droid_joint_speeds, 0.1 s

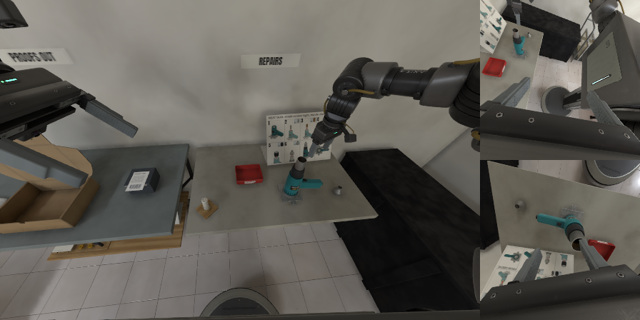R joints 112 33 -120 82 -72 18 109, 610 -331 1067, 7 -1 -100, -48 88 -4, 73. L joints 103 59 -41 132 -66 53 -64, 313 189 1343, -10 -74 -67, -99 1 13, 110. Torso joints 797. Base. Camera 131 -2 1495, 71 -2 -71, -2 -100 0

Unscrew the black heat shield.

[-0.33, -0.19, 0.20, -0.16, 0.01, -0.06, 0.78, 0.33, 0.01, -0.01, 0.01, 0.02, 0.01, -0.01, 0.04, 0.00, 0.001, 0.000, 0.000, 0.00]
